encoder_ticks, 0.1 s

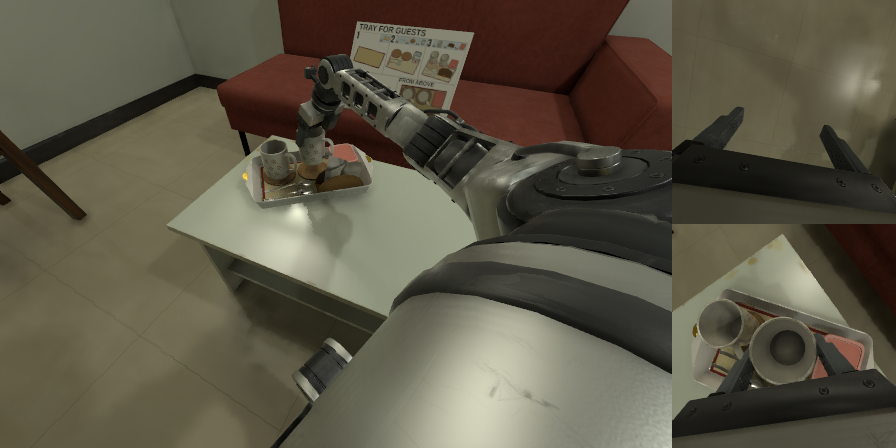R joints 55 45 -31 54 55 -72 -8, 617 -481 124, 47 0 -89, 0 -100 0, 77. L joints 39 96 -41 67 97 -75 -7, 350 685 208, 25 8 -97, 34 -94 1, 107. Torso joints 32. Base. Head -45 48. Camera 96 -56 500, 47 -47 -74, -71 -71 0
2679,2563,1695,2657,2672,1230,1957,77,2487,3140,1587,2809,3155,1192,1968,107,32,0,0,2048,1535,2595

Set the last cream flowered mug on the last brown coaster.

2655,2551,1697,2635,2669,1268,1946,67,2487,3141,1587,2809,3156,1192,1968,107,32,0,0,2048,1537,2595
